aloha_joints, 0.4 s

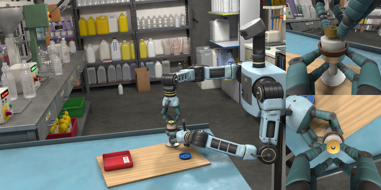R joints 92 1 -83 62 -92 98 -101, 516 41 145, 0 0 -100, 95 -30 0, 24, tips 18 -20 131, 19 20 131, -19 7 127, -19 -7 127. L joints 1 12 -6 109 -105 55 -149, 517 64 75, 54 -82 -18, -84 -54 -1, 45, tips 19 31 130, 19 -31 131, -19 -16 130, -19 16 130. Torso joints 643. Base. Camera 582 1732 771, 4 -96 -27, -100 -2 -8
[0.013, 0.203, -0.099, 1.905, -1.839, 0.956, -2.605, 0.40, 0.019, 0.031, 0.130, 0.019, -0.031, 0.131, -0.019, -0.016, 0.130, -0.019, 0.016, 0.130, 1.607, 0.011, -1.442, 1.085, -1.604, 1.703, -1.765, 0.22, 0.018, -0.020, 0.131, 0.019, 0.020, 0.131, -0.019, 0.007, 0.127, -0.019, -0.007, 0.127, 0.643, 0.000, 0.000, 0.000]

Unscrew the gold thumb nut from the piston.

[0.012, 0.201, -0.098, 1.903, -1.833, 0.955, -2.612, 0.27, 0.019, 0.002, 0.119, 0.019, 0.013, 0.109, -0.019, 0.022, 0.106, -0.019, -0.020, 0.109, 1.626, -0.051, -1.455, 0.946, -1.597, 1.696, -2.841, 0.09, 0.018, -0.012, 0.128, 0.019, 0.006, 0.126, -0.019, 0.005, 0.126, -0.019, -0.005, 0.126, 0.643, 0.000, 0.000, 0.000]
